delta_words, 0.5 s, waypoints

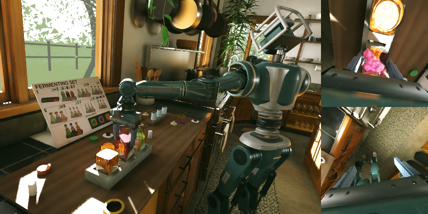R 653 222 1465, 0 100 0, 91 0 42, 110. L -102 360 715, 0 100 -1, -90 0 43, 66. Base. Camera 476, 3 28 96, 99 -11 0

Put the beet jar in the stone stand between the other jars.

R right 0 L down 12 away 1 tipaway 0 close 10 B500500500
